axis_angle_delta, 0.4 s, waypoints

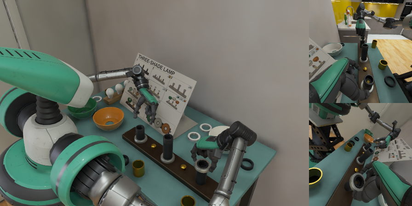R 415 -326 123, -3 0 -100, -1 100 0, 36, tips 15 12 124, 15 82 125, 7 44 67, -10 42 60, -22 40 54. L 445 19 122, -59 -16 -79, -26 97 0, 45, tips 15 -6 124, 15 -87 126, 6 -44 74, -10 -40 66, -21 -39 60. Base. Camera -140 -652 823, 57 59 -57, 71 -70 -1

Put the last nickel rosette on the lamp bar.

right position: 0.3 0.0 -0.8; rotation: -0.01 1.00 -0.01 15.9; gripper: 2.1; thumb: 0.0 0.5 0.0; index: 0.1 -0.5 0.0; middle: 0.0 0.0 0.0; ring: 0.0 0.0 0.0; little: 0.0 0.0 0.0
left position: 0.1 0.0 0.0; rotation: 0.30 -0.93 0.19 0.3; gripper: 4.5; thumb: 0.2 -0.1 0.0; index: 0.0 -0.1 0.0; middle: 0.0 0.0 0.0; ring: 0.0 0.0 0.0; little: 0.0 -0.1 0.0
base: 0.0 0.0 0.0
